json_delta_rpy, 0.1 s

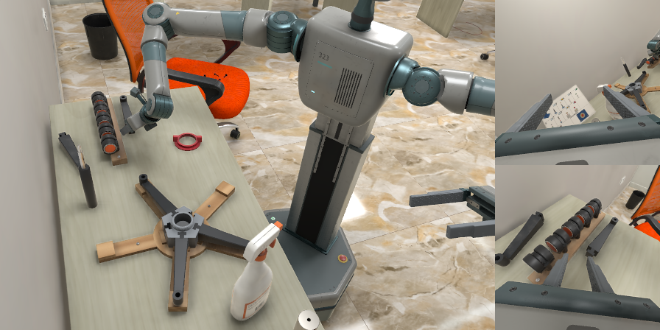R 437 -610 79, -7 -68 -73, -100 10 1, 46. L 562 405 466, 68 -73 -7, -69 -60 -41, 128. Base. Camera 1264 358 1092, -64 -35 -68, -56 82 9

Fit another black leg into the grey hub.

{"right": {"position": {"x": -11.5, "y": -13.5, "z": -0.4}, "rotation": {"roll": -0.3, "pitch": 0.1, "yaw": -4.2}}}
